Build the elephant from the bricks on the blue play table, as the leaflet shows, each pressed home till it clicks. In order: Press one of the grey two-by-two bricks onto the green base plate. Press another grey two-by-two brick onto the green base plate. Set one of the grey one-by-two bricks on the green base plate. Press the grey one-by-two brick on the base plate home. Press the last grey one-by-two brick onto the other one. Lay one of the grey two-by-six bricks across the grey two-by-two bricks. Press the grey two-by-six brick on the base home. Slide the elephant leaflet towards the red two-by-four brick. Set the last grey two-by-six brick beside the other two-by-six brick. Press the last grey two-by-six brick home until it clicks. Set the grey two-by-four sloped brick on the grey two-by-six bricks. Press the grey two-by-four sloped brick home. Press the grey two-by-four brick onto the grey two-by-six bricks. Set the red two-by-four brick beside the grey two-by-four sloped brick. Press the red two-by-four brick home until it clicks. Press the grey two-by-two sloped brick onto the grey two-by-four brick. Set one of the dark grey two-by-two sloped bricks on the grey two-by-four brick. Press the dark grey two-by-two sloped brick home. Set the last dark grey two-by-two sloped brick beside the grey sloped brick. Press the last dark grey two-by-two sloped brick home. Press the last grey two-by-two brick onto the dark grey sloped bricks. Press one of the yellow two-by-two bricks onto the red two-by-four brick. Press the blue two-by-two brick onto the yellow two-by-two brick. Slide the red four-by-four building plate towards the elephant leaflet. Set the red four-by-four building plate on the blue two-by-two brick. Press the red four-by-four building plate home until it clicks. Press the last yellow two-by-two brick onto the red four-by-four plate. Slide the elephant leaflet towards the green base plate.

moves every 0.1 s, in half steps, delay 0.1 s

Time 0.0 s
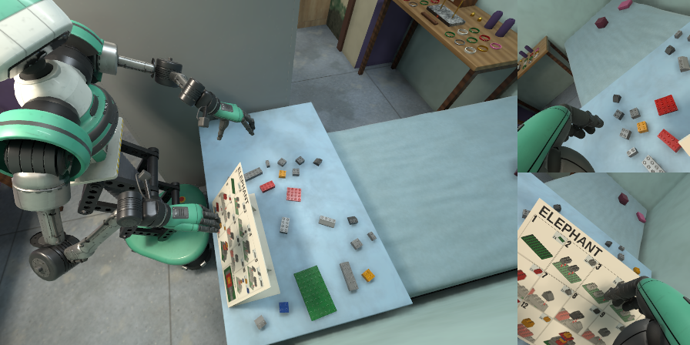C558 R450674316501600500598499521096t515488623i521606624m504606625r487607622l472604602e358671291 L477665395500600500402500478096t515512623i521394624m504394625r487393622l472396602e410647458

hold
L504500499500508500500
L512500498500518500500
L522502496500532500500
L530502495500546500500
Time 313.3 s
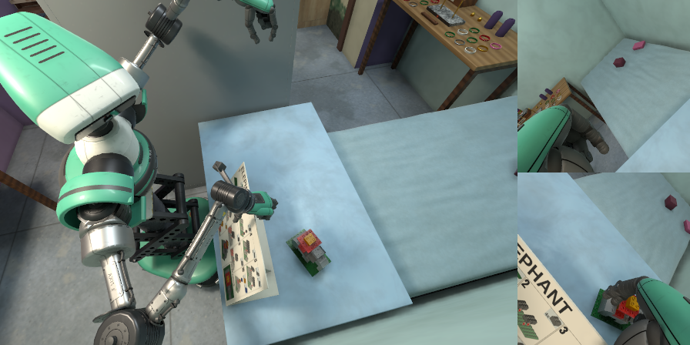C558 R492676324481598491588521544096t515488623i524605624m507606625r490540566l478540559e436640247 L502600432512599502401512496013t515473624i515433625m507457574r490460566l479461560e418608468

R498452517
R491458524
R488456530e531486521
R488456530e529482522
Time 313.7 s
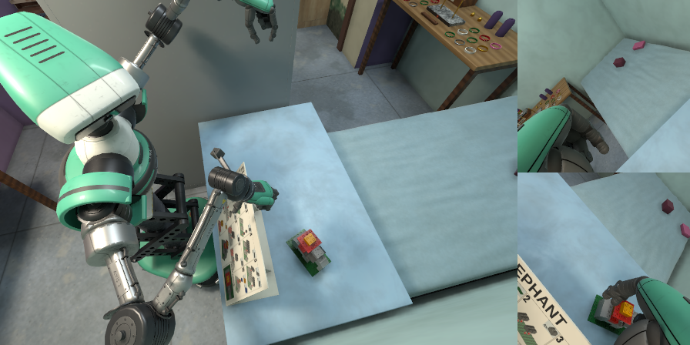C558 R492666328481598491588521544096t515488623i524605624m507606625r490540566l478540559e441639249 L502600432512599502401512496013t515473624i515433625m507457574r490460566l479461560e418608468

R491464524
R493476516
R497490506
hold
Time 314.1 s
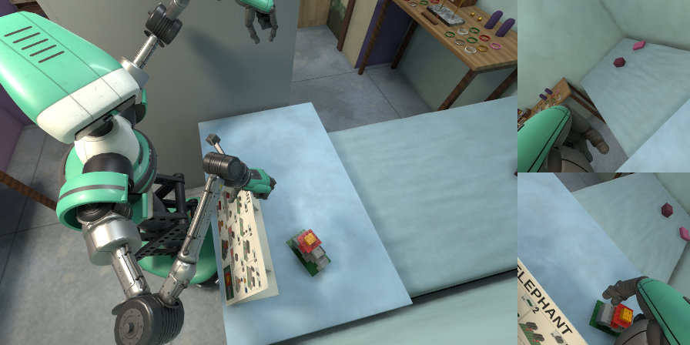C558 R490660333481598491588521544096t515488623i524605624m507606625r490540566l478540559e445637253 L502600432512599502401512496013t515473624i515433625m507457574r490460566l479461560e418607468

hold
hold
hold
hold
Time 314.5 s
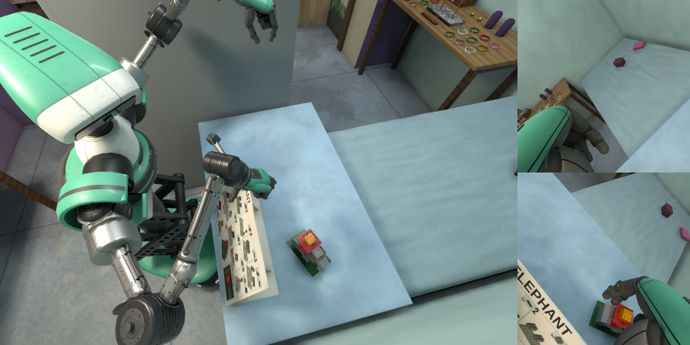C558 R490660333481598491588521544096t515488623i524605624m507606625r490540566l478540559e446636253 L502600432512599502401512496013t515473624i515433625m507457574r490460566l479461560e418608468

hold
hold
hold
hold
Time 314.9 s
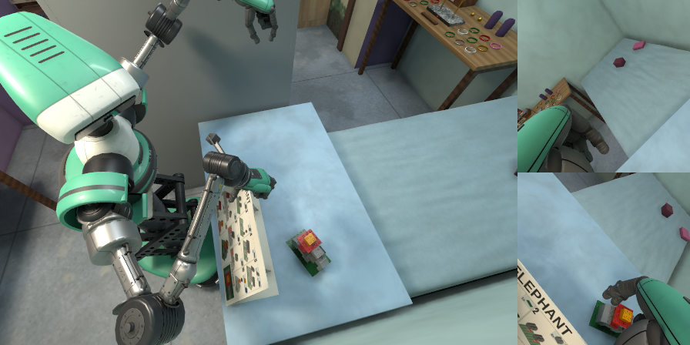C558 R490660333481598491588521544096t515488623i524605624m507606625r490540566l478540559e446636253 L502600432512599502401512496013t515473624i515433625m507457574r490460566l479461560e418608468

done
